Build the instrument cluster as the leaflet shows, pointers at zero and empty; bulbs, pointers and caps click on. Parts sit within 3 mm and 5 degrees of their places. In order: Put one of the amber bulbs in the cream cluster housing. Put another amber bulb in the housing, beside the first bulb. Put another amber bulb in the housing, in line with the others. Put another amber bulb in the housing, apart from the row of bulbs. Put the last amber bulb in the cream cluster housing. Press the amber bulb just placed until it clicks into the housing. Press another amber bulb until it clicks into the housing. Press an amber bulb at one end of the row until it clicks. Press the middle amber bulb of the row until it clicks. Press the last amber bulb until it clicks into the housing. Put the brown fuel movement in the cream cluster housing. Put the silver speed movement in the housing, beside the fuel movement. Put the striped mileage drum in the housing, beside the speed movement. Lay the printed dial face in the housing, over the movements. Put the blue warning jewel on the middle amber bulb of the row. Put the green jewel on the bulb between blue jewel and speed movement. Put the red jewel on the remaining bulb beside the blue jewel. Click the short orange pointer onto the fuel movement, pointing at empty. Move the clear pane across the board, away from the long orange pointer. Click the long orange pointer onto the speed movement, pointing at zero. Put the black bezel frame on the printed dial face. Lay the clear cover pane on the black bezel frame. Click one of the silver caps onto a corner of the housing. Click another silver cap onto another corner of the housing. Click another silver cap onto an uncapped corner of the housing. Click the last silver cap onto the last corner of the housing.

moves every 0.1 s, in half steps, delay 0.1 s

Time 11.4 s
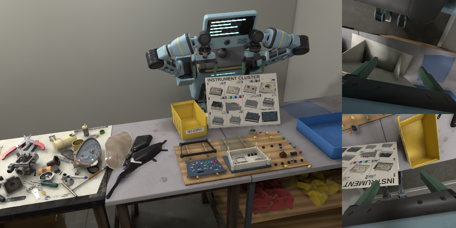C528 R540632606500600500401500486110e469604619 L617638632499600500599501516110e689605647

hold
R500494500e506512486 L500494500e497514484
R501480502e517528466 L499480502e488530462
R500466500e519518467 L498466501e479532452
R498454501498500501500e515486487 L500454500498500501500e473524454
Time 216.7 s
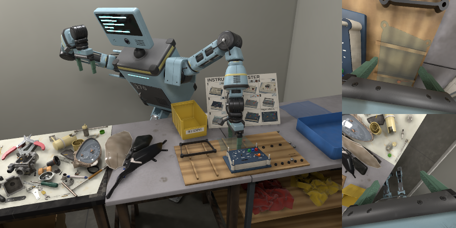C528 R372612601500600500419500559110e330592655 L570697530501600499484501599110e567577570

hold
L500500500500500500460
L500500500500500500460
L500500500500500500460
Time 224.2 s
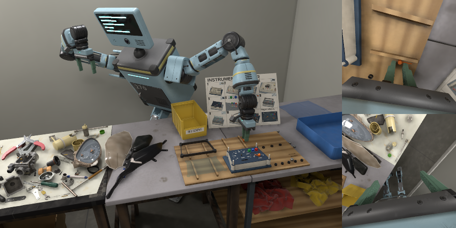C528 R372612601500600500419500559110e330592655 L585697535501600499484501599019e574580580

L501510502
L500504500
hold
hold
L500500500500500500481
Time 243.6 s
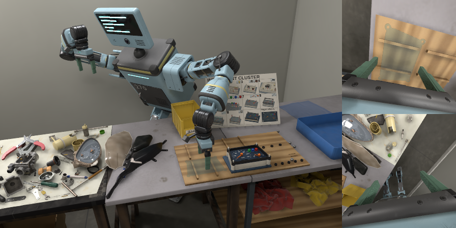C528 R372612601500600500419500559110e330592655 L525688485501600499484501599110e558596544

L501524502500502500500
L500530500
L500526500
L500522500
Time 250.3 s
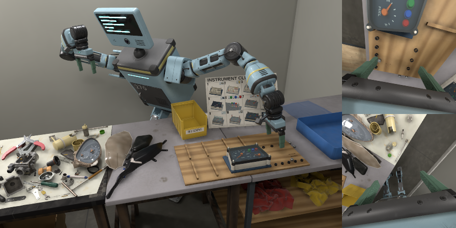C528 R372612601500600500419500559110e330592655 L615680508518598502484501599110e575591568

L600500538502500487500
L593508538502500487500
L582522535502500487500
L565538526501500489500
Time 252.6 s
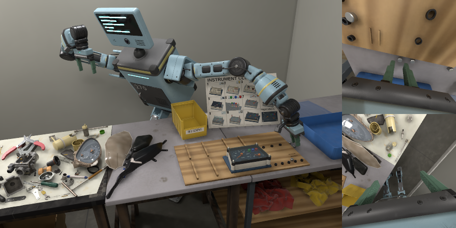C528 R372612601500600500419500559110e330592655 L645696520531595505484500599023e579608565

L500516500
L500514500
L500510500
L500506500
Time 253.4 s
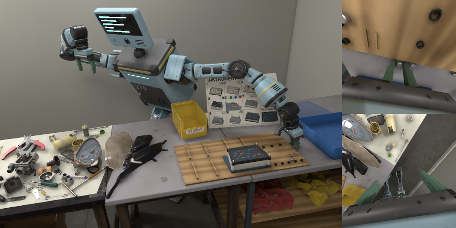C528 R372612601500600500419500559110e330592655 L645700520531595505484501599023e579610564

hold
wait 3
L500498500
L499488498
L497476497
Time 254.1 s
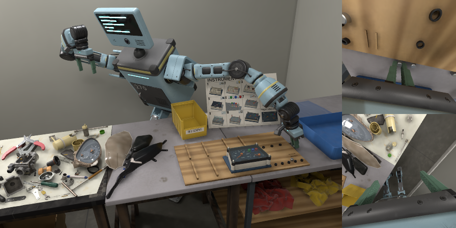C528 R372612601500600500419500559110e330592655 L645699520531595505484501599013e579610564

L487456491
L475436480
L458428467e490452509
L442434453e487458504
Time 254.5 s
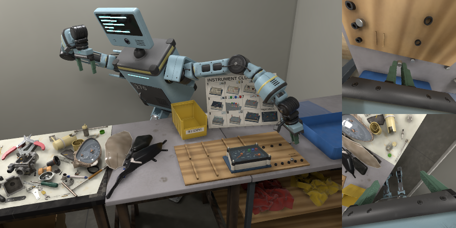C528 R372612601500600500419500559110e330592655 L642690518532595505484501599013e578603566

L430452442
L422472438
L422488436
L422498436
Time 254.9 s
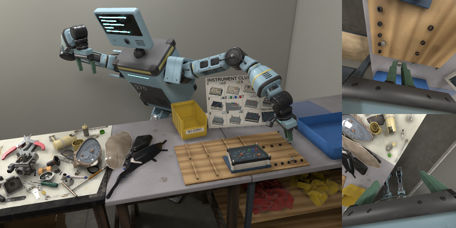C528 R372612601500600500419500559110e330592655 L627679506532595505484500599013e575596564

L420502437
L422502438
L433500445
L444500454
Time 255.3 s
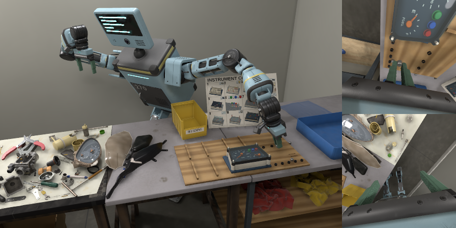C528 R372612601500600500419500559110e330592655 L607678490532595505484500599013e570598555

L461500470
L478502482
L491504490
L497506497
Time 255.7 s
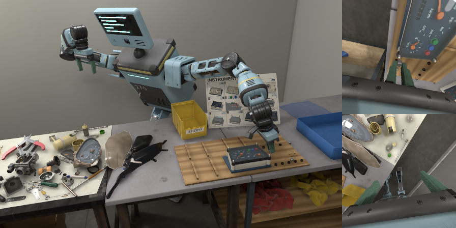C528 R372612601500600500419500559110e330592654 L600678484532595505484500599013e569600552

L500506500
hold
hold
hold
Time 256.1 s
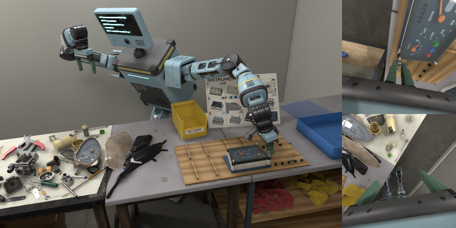C528 R372612601500600500419500559110e330592655 L600679484531595505484501599013e569601552

hold
L500504500
L500510500498500501500
L500512500
L500508500
L500508500
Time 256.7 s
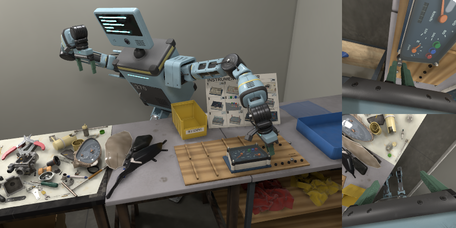C528 R372612601500600500419500559110e330592655 L600681484531595504484501599013e569601552

L500508500
L500506500
hold
hold
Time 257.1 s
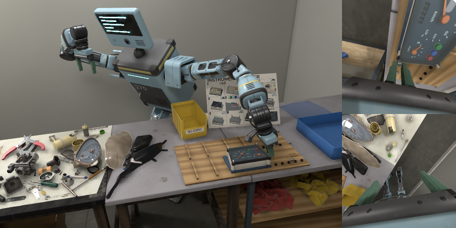C528 R372612601500600500419500559110e330592655 L600683484531595504484501599013e569602552

L500508500
L502516501
L502520501
L502522501
L502516499
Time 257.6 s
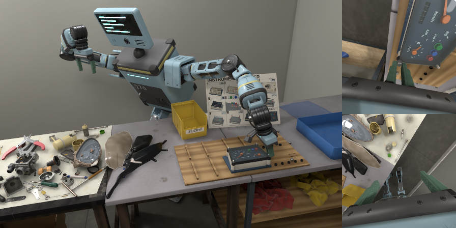C528 R372612601500600500419500559110e330592655 L600683484532595503484502599013e569603552

L500508500
L500502500
L500496500
hold
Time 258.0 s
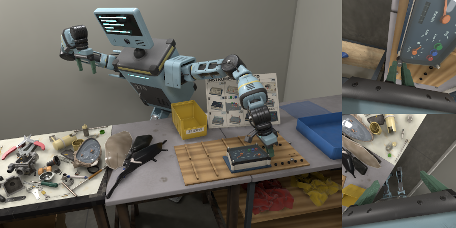C528 R372612601500600500419500559110e330592655 L600683484531595504484501599013e569602552

hold
L500496500500500500510
hold
hold
hold
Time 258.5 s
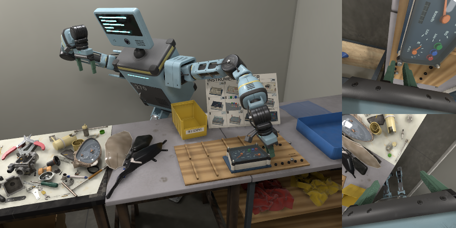C528 R372612601500600500419500559110e330592655 L600683484531595504484501599023e569602552

L500498500
L500490500
L500480500498498501500
L505474503492492502500
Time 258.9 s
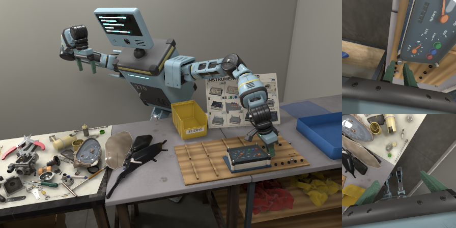C528 R372612601500600500419500559110e330592655 L600681484531595504484502599023e569602552

L512474505486482502500
L520484504476472503500
L526496504467462508500
L533500506462454512500
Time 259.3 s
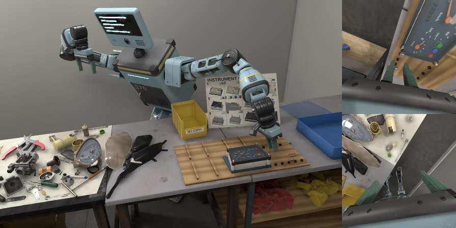C528 R372612601500600500419500559110e330592655 L604677485528596492463518591023e571595558

L534500508460450514500
L534500508459450517500
L536500508460452519500
L536500508461452522500
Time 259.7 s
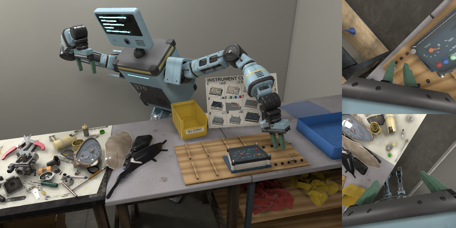C528 R372612601500600500419500559110e330592655 L612677486522593472430535562023e574592566

L536500508461452524500
L536500508462452526500
L536500508463454530500
L536500508464456534500
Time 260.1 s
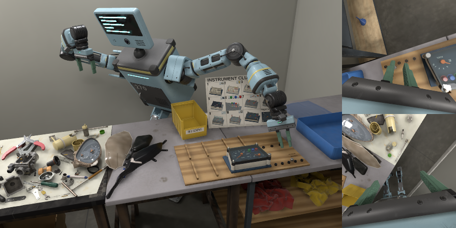C528 R372612601500600500419500559110e330592655 L619677488518588455409532526023e578593572

L536504508464458534500
L530518508468464533500
L525534507475470529500
L518552503483480520500
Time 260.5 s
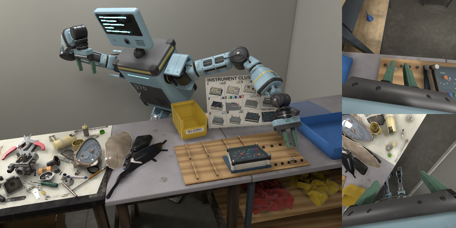C528 R372612601500600500419500559110e330592655 L627680490512578438401509492023e584601582

L511560501489488512500
L504550501495494506500
L502532501
L500514500
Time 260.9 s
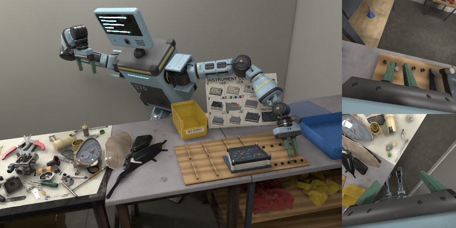C528 R372612601500600500419500559110e330592655 L629691491511574434401500483023e587612584

L498504501
hold
hold
hold
L500510500
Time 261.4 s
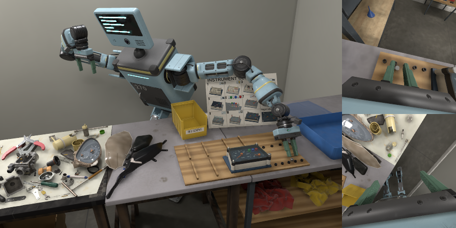C528 R372612601500600500419500559110e330592655 L629692491511574434401500483023e587613583

L501522502
L500522500
L501516502
L501510502
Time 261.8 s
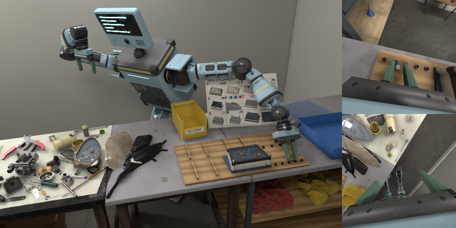C528 R372612601500600500419500559110e330592655 L629696491511574434401500483023e587616583

L500506500
hold
hold
hold
L500500500500500500477
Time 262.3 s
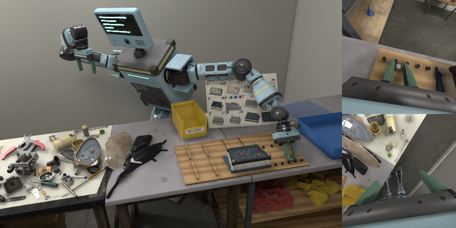C528 R372612601500600500419500559110e330592655 L629697491511574434401500483023e587617583

hold
hold
hold
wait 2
L500492500
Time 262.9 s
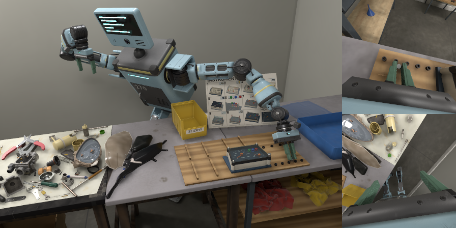C528 R372612601500600500419500559110e330592655 L629697491511574434401500483013e587617583

L498480501
L489462505500498500500
L477438513500496500500
L456432520500492500500e486414523
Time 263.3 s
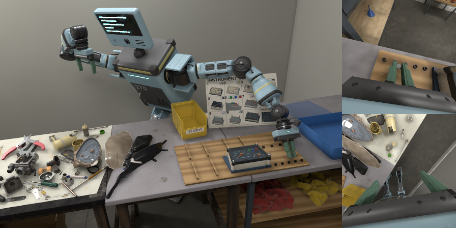C528 R372612601500600500419500559110e330592655 L628693491512574434402500482013e587612584

L437442526501488502500
L425456529501486502500
L415472537500484500500
L406488541500482500500
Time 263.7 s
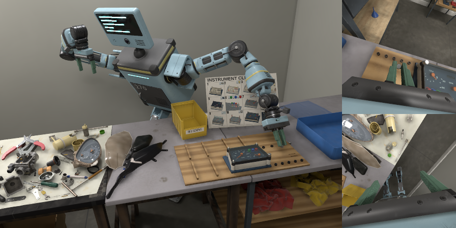C528 R372612601500600500419500559110e330592655 L612679497519574436404500472013e577584585

L412498540501482502500
L425502534501484502500
L446502523500490500500
L469502514500494500500
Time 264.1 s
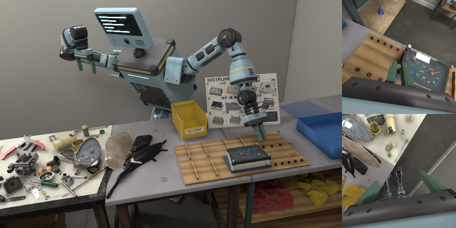C528 R372612601500600500419500559110e330592655 L594678505526574438408500461013e565571576

L487504506
L496508501
hold
hold
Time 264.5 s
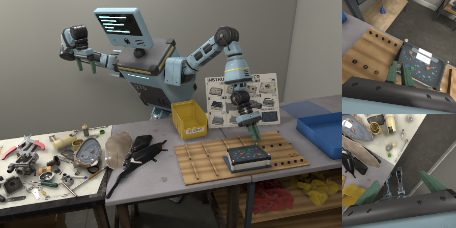C528 R372612601500600500419500559110e330592655 L591679506527574439409500459013e564571575

hold
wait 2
L500506500502500499500
L502510499
L501510498
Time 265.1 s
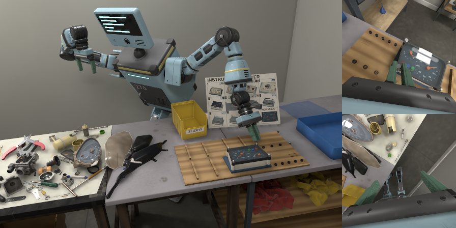C528 R372612601500600500419500559110e330592655 L591679506527574439409500459013e564571574

L500508500
L500508500
L500508500
hold
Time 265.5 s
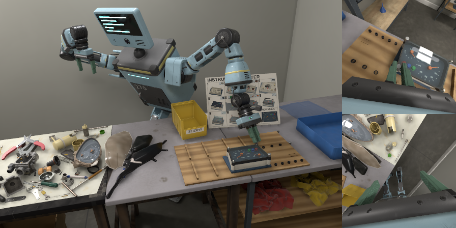C528 R372612601500600500419500559110e330592655 L591681506527574439409500459013e565572573

L500506500
hold
hold
hold
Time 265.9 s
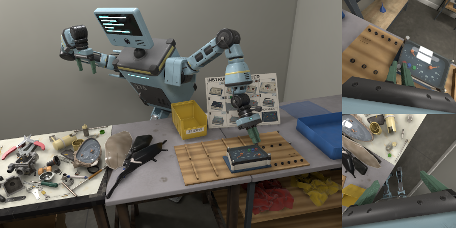C528 R372612601500600500419500559110e330592655 L591682506527575439409500459013e565573573

hold
L501508498
L501516496
L503520495
L503522495
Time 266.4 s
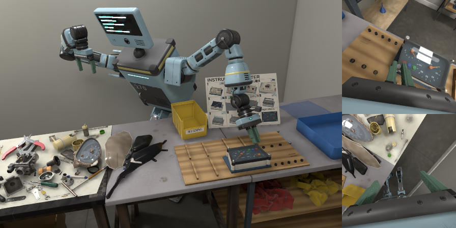C528 R372612601500600500419500559110e330592655 L591682506528574439409500459013e565574572

L503514495
L501506498
L500498500
L500494500
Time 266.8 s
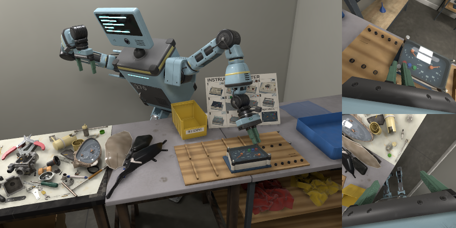C528 R372612601500600500419500559110e330592655 L591683506527575439409500459013e565574572

L500492500
hold
hold
L500492500498500501511
hold
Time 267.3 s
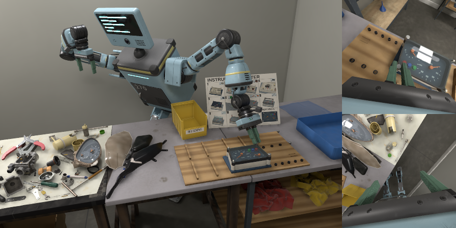C528 R372612600500600500419500559110e330592655 L591683506527575440409500459013e565573572

hold
hold
L500496500
L499486502
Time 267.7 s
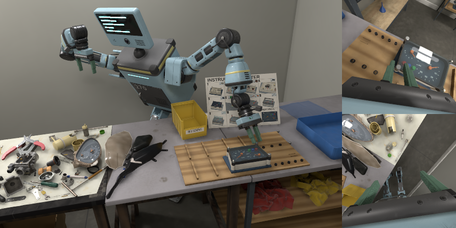C528 R372612601500600500419500559110e330592655 L591682506527575439409500459024e565573573

L504478507501496504500
L513476515503490510500
L525482528504482520500
L538492543506470527500
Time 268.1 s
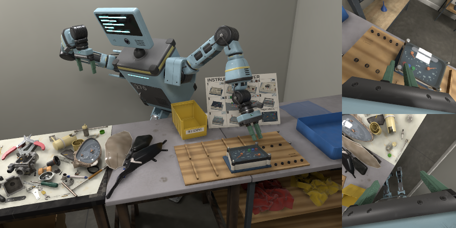C528 R372612601500600500419500559110e330592655 L593677508527576441410497456024e564570577

L548500554509460535500
L552500561511456536500
L555500565513452536500
L555500565513450536500
